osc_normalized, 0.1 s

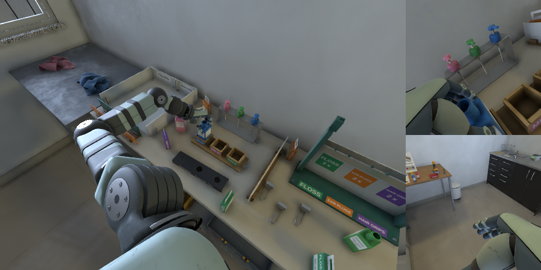R 468 -371 1325, 64 -26 -73, -57 -79 -21, 81, tips 13 -10 103, 18 89 104, 3 90 105, -11 90 102. L 388 516 922, 14 -32 -94, -95 -30 -3, 39, tips 13 -12 105, 18 -64 106, 3 -64 105, -10 -64 102. Base. Head 58 50. Camera 93 68 1515, 34 54 -77, 85 -53 0

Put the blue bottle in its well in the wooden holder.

[0.000, 0.000, 0.000, 0.000, 0.000, 0.000, -1.00, 0.000, 0.000, 0.000, 0.000, 0.000, 0.000, 0.000, 0.000, 0.000, 0.000, 0.000, 0.000, -0.001, 0.004, -0.003, 0.000, 0.000, 0.000, 0.41, 0.000, 0.000, 0.000, 0.000, 0.000, 0.000, 0.000, 0.000, 0.000, 0.000, 0.000, 0.000, 0.000, 0.000, 0.000, 0.000, 0.000]
